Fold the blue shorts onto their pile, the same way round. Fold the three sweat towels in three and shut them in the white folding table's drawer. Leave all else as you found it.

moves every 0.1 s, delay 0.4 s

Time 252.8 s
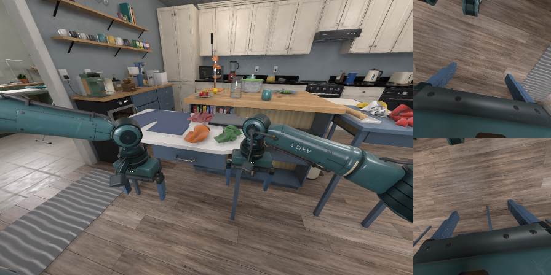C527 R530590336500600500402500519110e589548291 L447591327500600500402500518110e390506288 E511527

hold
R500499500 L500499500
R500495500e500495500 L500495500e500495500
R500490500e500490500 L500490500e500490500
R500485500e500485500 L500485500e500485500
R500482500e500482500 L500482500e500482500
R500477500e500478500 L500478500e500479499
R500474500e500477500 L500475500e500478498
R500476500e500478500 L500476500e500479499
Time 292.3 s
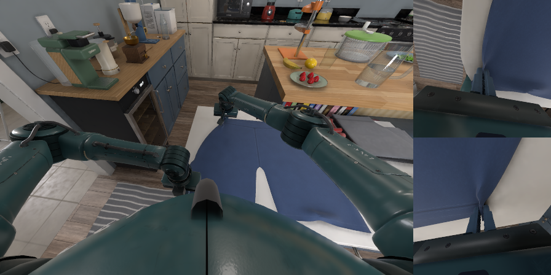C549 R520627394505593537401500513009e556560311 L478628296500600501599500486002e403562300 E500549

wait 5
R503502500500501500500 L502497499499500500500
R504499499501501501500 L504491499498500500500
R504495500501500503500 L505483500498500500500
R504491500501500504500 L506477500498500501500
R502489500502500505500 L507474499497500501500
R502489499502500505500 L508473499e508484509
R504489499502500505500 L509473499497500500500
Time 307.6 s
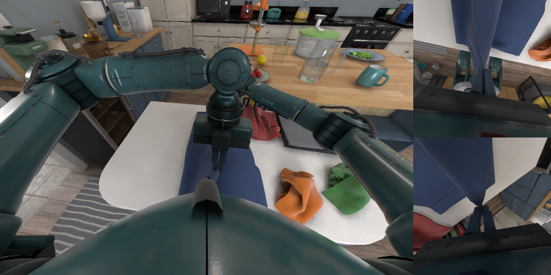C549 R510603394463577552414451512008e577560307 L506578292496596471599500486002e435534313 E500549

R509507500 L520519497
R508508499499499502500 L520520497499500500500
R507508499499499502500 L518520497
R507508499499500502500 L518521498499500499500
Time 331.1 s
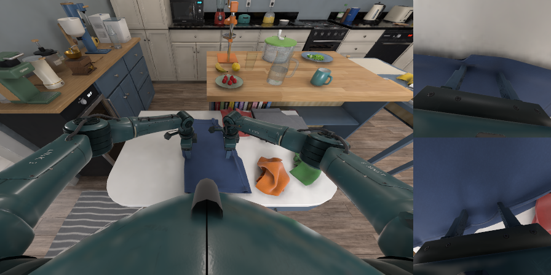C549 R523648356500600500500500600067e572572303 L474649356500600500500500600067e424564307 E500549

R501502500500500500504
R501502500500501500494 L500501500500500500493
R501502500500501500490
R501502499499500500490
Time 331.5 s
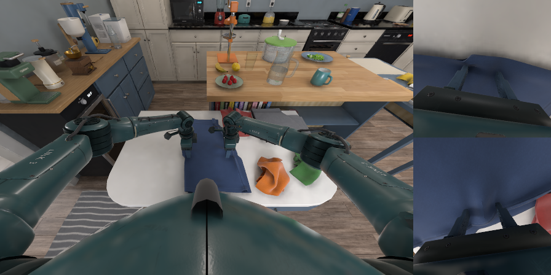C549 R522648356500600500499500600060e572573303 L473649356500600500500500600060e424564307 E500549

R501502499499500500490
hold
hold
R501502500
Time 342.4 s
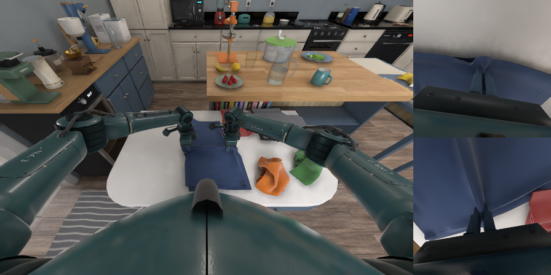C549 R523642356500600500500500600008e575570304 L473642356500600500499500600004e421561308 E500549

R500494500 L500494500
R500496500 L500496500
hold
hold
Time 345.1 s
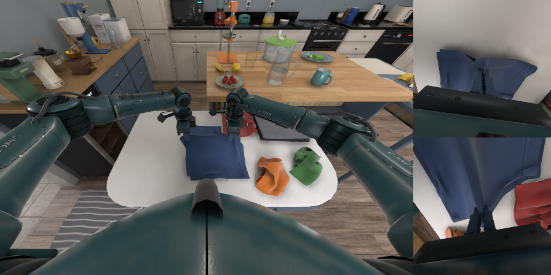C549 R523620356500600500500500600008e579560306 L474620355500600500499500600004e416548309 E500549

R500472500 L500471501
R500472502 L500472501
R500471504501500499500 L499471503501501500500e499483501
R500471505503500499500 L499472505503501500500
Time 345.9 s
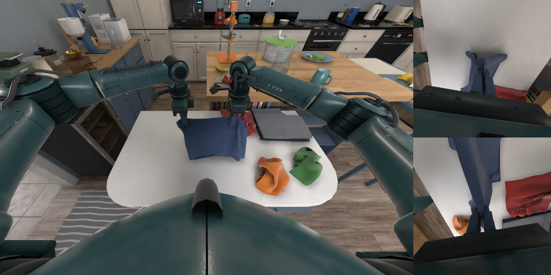C549 R523595357500600501500499600008e580548309 L473595357500600501500499600004e414536309 E500549

R500473511508500500500 L500472511508500500500
R500472511509500500500 L500473510508500500500
R500476510508500500500 L500476509507500500500
R500479508506500500500 L500479508506500500500e499487498
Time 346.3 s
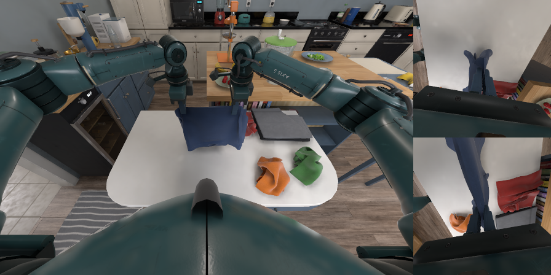C549 R523585360500600510500490600008e581544309 L473585360500599510500490599004e413532309 E500549

R500485506504500500500 L500485506505500500500
R500489504503500500500 L500489504
R500495502502500500500 L500495502
hold
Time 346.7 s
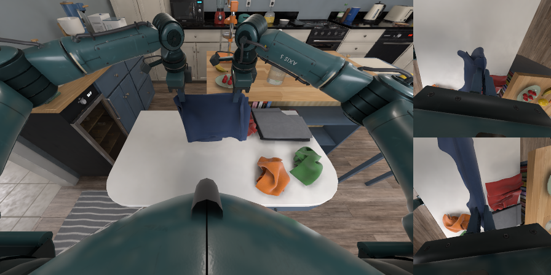C549 R523574365500598521500479598008e581539309 L473574364500598521500479598004e413527308 E500549

L500500500
L500500500501500500500
hold
hold
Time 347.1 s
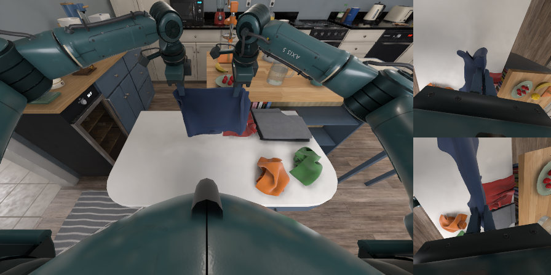C549 R523570366500597526500474597008e581537309 L473570366500597525499475597004e413525308 E500549

hold
hold
hold
hold
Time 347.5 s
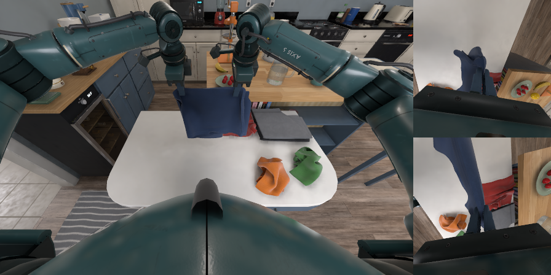C549 R523570366500597526500474597008e581537309 L473570366500597526500474597004e413525308 E500549

hold
hold
hold
hold
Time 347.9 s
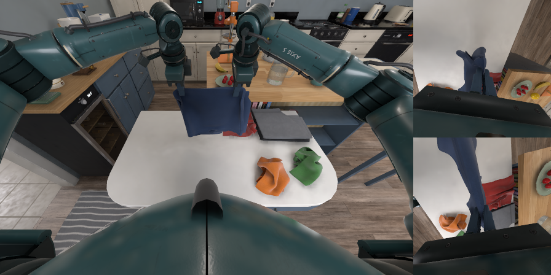C549 R523570366500597526500474597008e581537309 L473570366500597526500474597004e413525308 E500549

hold
hold
hold
hold
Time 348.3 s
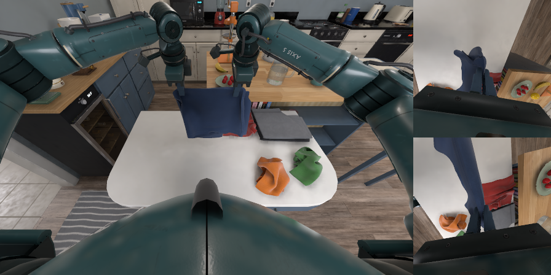C549 R523570366500597526500474597008e581537309 L473570366500597526500474597004e413525308 E500549

hold
hold
hold
hold
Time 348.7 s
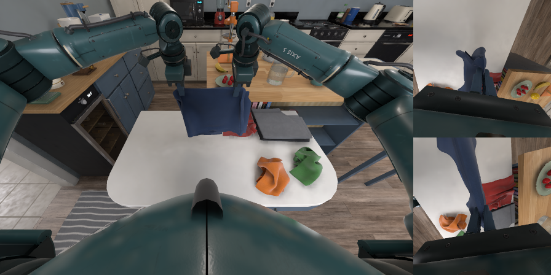C549 R523570366500597526500474597008e581537309 L473570366500597526499474597004e413525308 E500549

hold
hold
hold
hold
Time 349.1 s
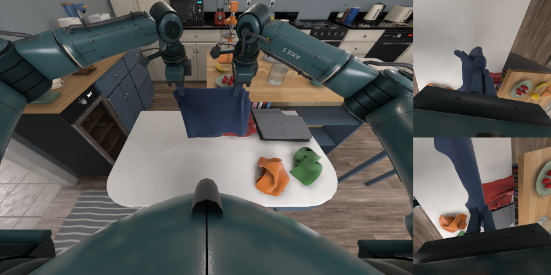C549 R523570366500597526500474597008e581537309 L473570366500597526500474597004e413525308 E500549

hold
hold
hold
hold
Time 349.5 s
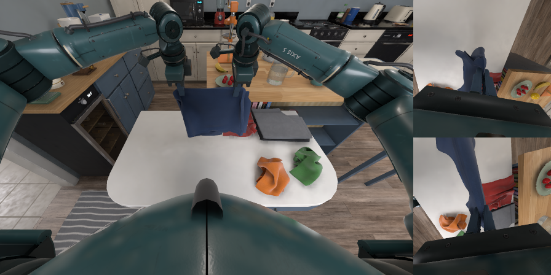C549 R523570366500597526500474597008e581537309 L473570366500597526500474597004e413525308 E500549

hold
hold
hold
hold
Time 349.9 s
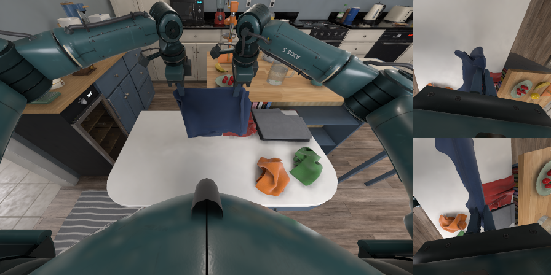C549 R523570366500597526500474597008e581537309 L473570366500597526500474597004e413525308 E500549

hold
hold
hold
hold
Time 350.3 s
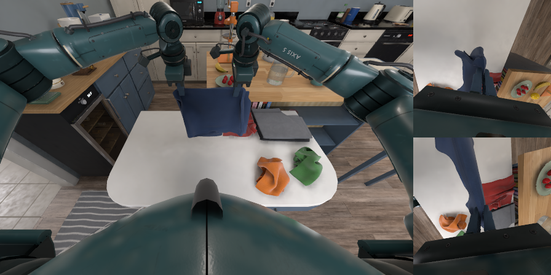C549 R523570366500597526500474597008e581537309 L473570366500597526500474597004e413525308 E500549

hold
hold
hold
hold
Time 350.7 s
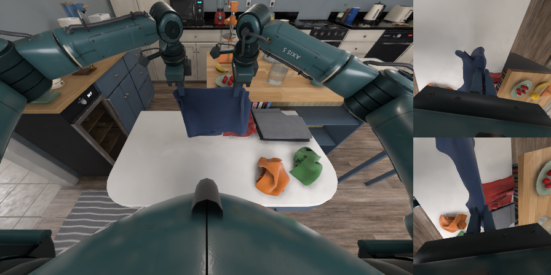C549 R523570366500597526500474597008e581537309 L473570366500597526500474597004e413525308 E500549

hold
B500499500
B500496500
B500492500
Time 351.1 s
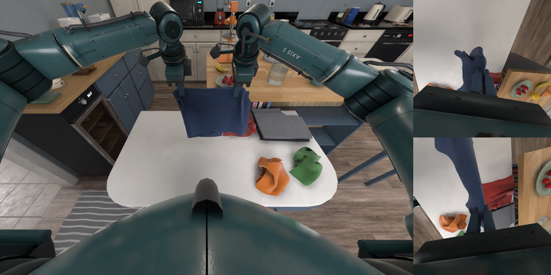C549 R523570366500597526500474597008e581537309 L473570366500597526500474597004e413525308 E500549

B500489500
B500486500
B500483500
B500480500
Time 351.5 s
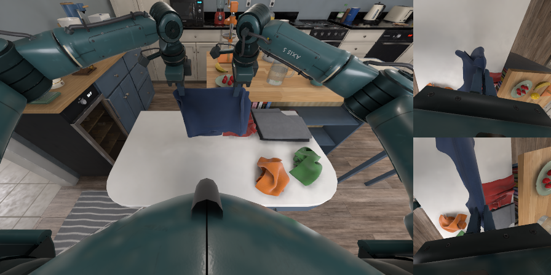C549 R523570366500597526500474597008e581537309 L473570366500597526499474597004e413525308 E500549

B500477500
B500474500
B500472500
B501470500
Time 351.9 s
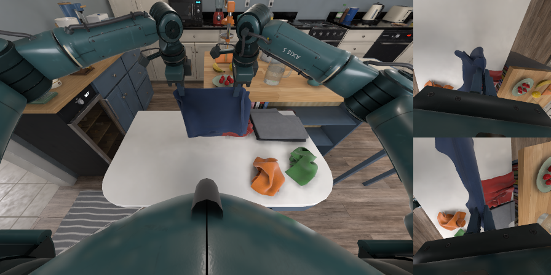C549 R523570366500597526500474597008e581537309 L473570366500597526499474597004e413525308 E500549

B501467500
B500465500
B500464500
B500463500
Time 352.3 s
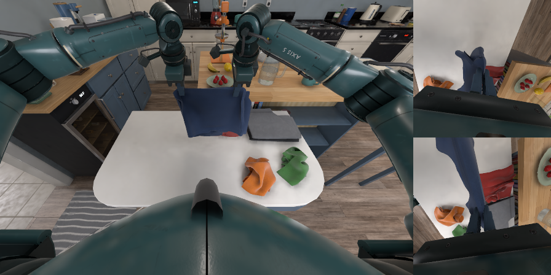C549 R523570366500597526500474597008e583537309 L473570366500597526499474597004e414525308 E500549

B500462500
B500460500
B500460500
B501459500
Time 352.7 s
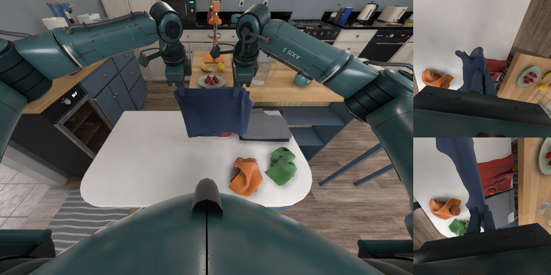C549 R523570366500597526500474597008e581537309 L473570366500597526500474597004e412525308 E500549

B501459500
B500459500
B500459500
B500459500
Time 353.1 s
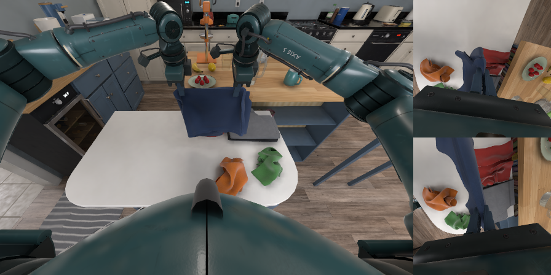C549 R523570366500597526500474597008e581537309 L473570366500597526500474597004e412525308 E500549

B500461500
B500463500
B500464500
B500465500
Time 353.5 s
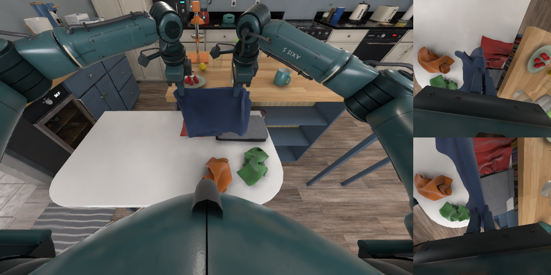C549 R523570366500597526500474597008e581537309 L473570366500597526499474597004e413525308 E500549

B500468500
B501469500
B501472500
B500474500
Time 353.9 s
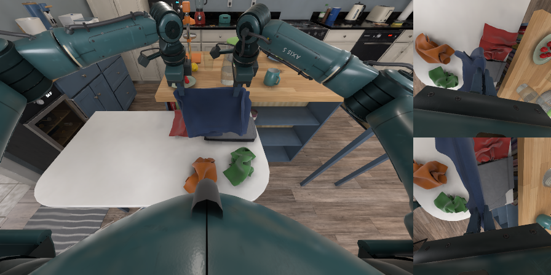C549 R523570366500597526500474597008e581537309 L473570366500597526499474597004e413525308 E500549

B500477500
B500480500
B500483500
B500486500
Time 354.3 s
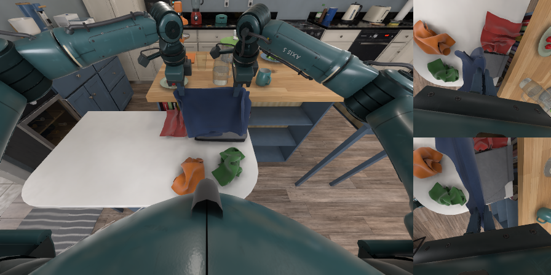C549 R523570366500597526500474597008e581537309 L473570366500597526500474597004e413525308 E500549

B500489500
B500492500
B500495500
hold
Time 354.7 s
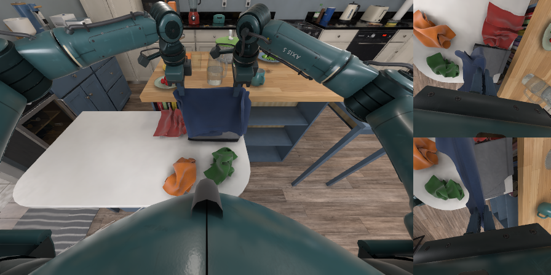C549 R523570366500597526500474597008e581537309 L473570366500597526500474597004e413525308 E500549

hold
hold
hold
hold
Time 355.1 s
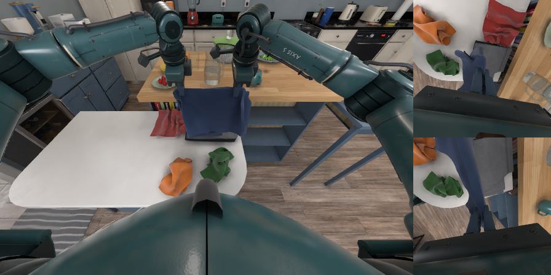C549 R523570366500597526500474597008e581537309 L473570366500597526500474597004e413525308 E500549

hold
hold
hold
hold
hold
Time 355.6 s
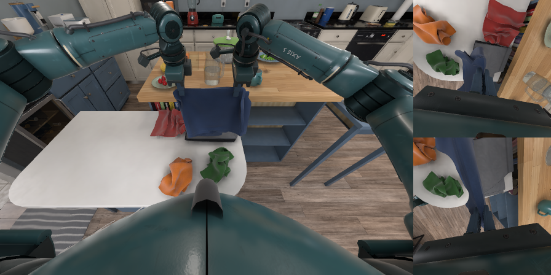C549 R523570366500597526500474597008e581537309 L473570366500597526500474597004e413525308 E500549

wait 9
R500500504502500500500 L500500504502500500500
R500500510504500500500 L500500510504500500500
R500500516506500500500 L500501516506500500500
R499500520508500500500 L499500520508500500500
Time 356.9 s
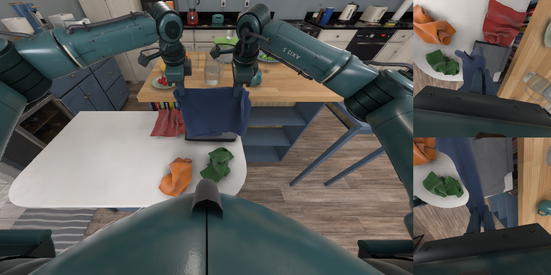C549 R523570366500597526500474597008e581537309 L473570366500597526500474597004e413525308 E500549

R499500522509500500500 L499500522509500500500
R499501524510500500500 L499500524510500500500
R499501525511500500500 L499500525510500500500
R500500525511500499500 L499500525510500500500
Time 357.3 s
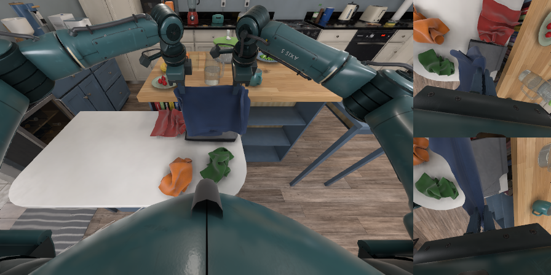C549 R523570371499595532500468595008e581537309 L473570371500595532499468595004e413525308 E500549

R500499525510500499500 L499500525511500500500
R500500525510500500500 L500500525511500500500
R499500525511500500500 L500500525510500500500e506500502
R499500525511500500500 L500500525510500500500
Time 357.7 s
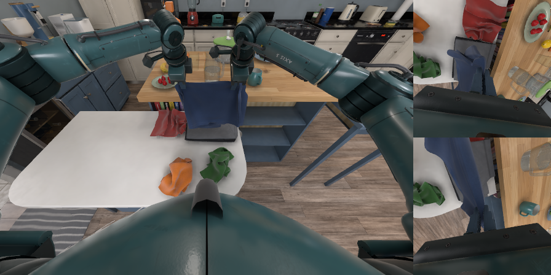C549 R522571381500589545500455589008e579538310 L473571381500590545500455590004e414527309 E500549

R499500525511500500500 L499500525511500500500
R500501524510500500500 L499501524511500500500
R500502523510500500500 L499502523510500500500
R500502522511500500500 L499502522510499500500
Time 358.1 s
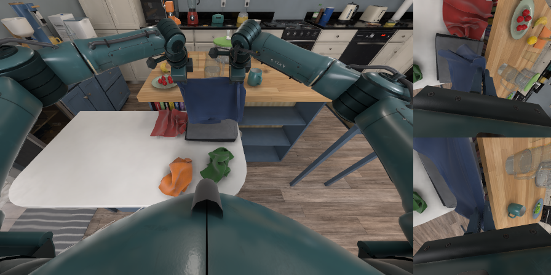C549 R522571392500582557499443582008e577539311 L473571392500582557500443582004e417528310 E500549

R500503520511500500500 L500503521510499500500
R500504519510500500500 L500503520511500500500
R500505520510500500500 L500505521511500500500
R500505522511500500500 L499506522510500500500
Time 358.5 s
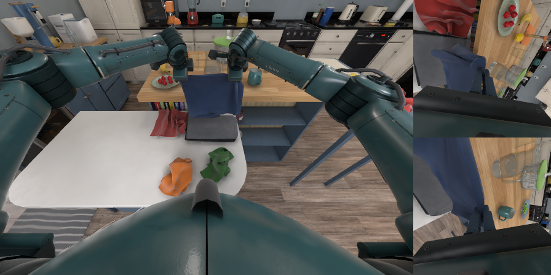C549 R522572402500573568499432573008e574540311 L472572402500573568500432573004e419530311 E500549

R501506522511500500500 L500506522510500500500
R501506521510500500500 L500506520510500500500
R500505519510500500500 L500505519510500500500
R500505517510501500500 L500505517510500500500
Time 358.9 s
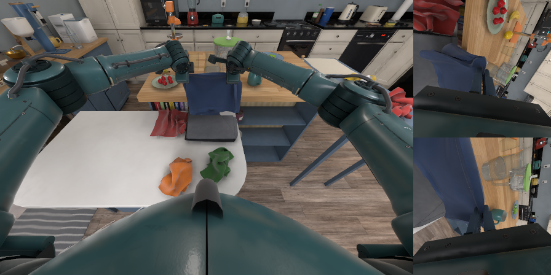C549 R521574411500563578499422563008e572543312 L472574411500562578500422562004e422534312 E500549

R500505516510500500500 L499504516510500500500
R501504514508500500500 L500504514508500500500
R500504511506500500500 L500503512506500500500
R500502507504500500500 L500502508504500500500
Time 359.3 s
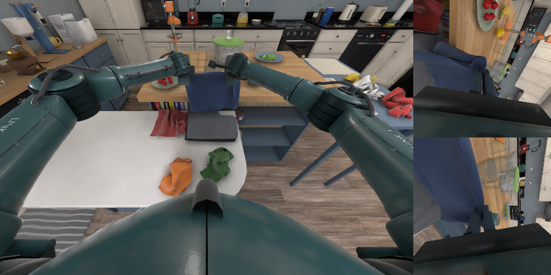C549 R521577420500549587500413549008e566548312 L472577420500549587500413549004e427540313 E500549

R500501503
hold
hold
L499500500
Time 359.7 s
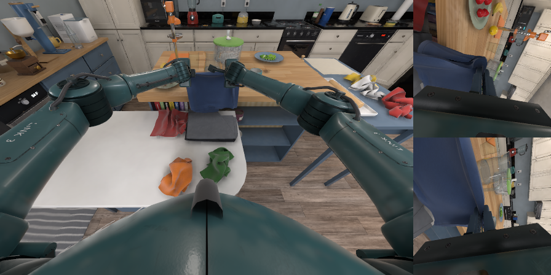C549 R521578425499542591500409542008e563550312 L472578425500542591500409542004e431543313 E500549

hold
hold
hold
hold
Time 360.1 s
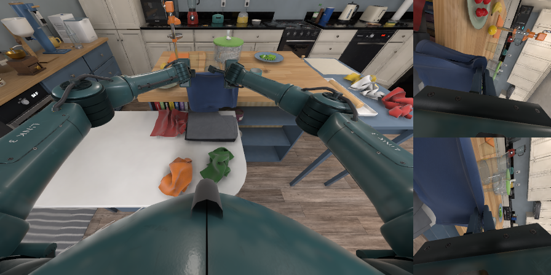C549 R521578426499541591500409541008e562550313 L472578425500541591500409541004e432544313 E500549

hold
hold
hold
hold
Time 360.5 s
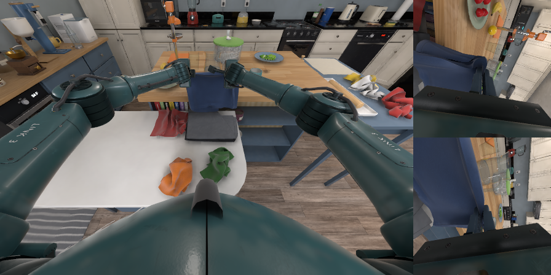C549 R521578425499541591500409541008e563550312 L472578426500541591500409541004e432544313 E500549

hold
hold
hold
hold
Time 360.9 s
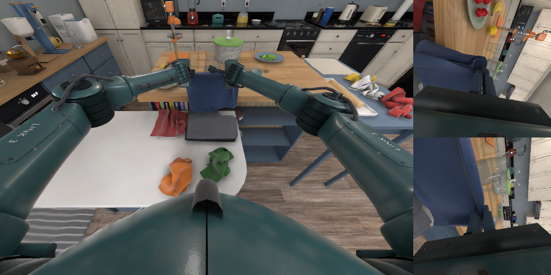C549 R521578425499541591500409541008e563550312 L472578426500541591500409541004e432544313 E500549

hold
hold
hold
hold
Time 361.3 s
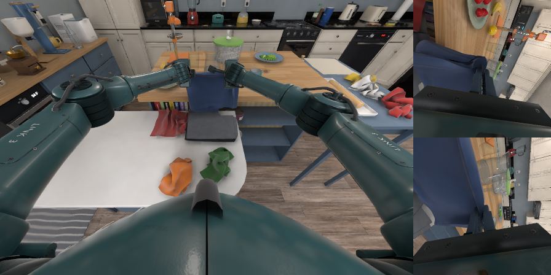C549 R521578425499541591500409541008e563550312 L472578426500541591500409541004e432544313 E500549

hold
hold
hold
hold
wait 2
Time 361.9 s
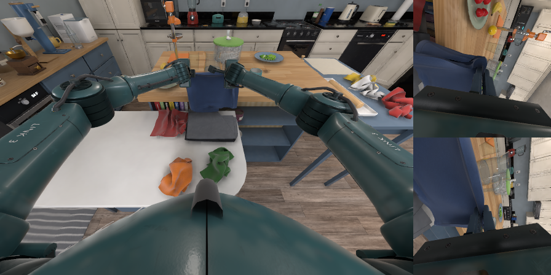C549 R521578425499541591500409541008e563550312 L472578426500541591500409541004e432544313 E500549

hold
hold
hold
hold
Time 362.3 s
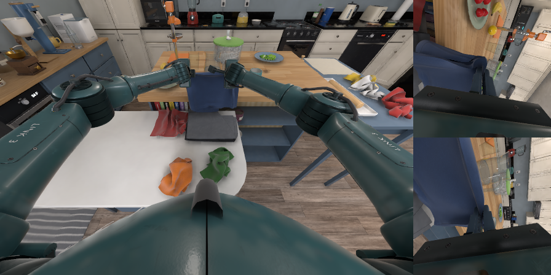C549 R521578425499541591500409541008e563550312 L472578426500541591500409541004e432544313 E500549

hold
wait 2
R500500503502500500500 L500500503502499500500
R500500507503501500500 L500500506503499500500
R500501510504501500500e488499500 L500501510504500500500
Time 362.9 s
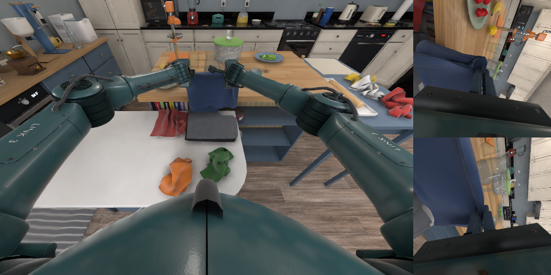C549 R521578425499541591500409541008e563550312 L472578426500541591500409541004e432544313 E500549

R500502511505500500500e487497501 L499502512504500500500
R500505509e487498501 L500505509503500500500
R500509505e489501500 L500509505
R500511501499500500500e493500500 L500512501499500500500
